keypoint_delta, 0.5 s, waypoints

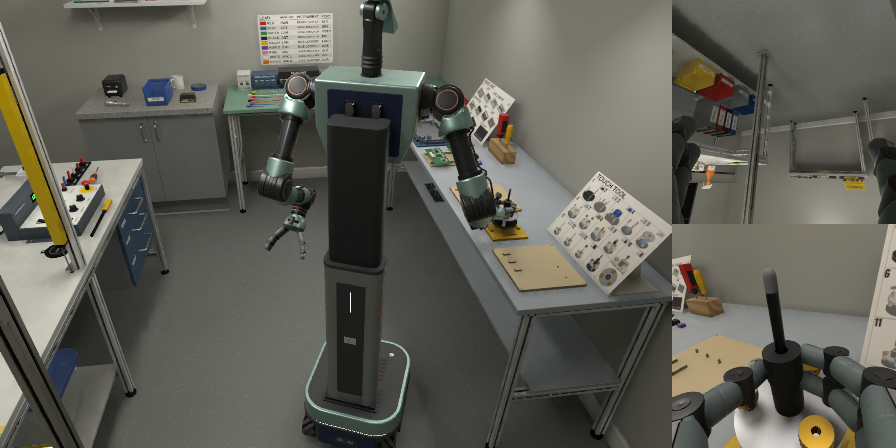R 679 984 1675, 71 16 69, 68 7 -73, 21, tips 0 -19 145, 12 18 146, -12 18 146. L -203 1083 1503, -31 65 -70, 91 0 -41, 126, tips 0 75 145, 12 -74 147, -12 -74 147. Base. Camera 1964, 0 54 84, 100 1 0

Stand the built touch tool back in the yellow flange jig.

R506512503511502490490500511t500531484i500474488m500474489 L500500500
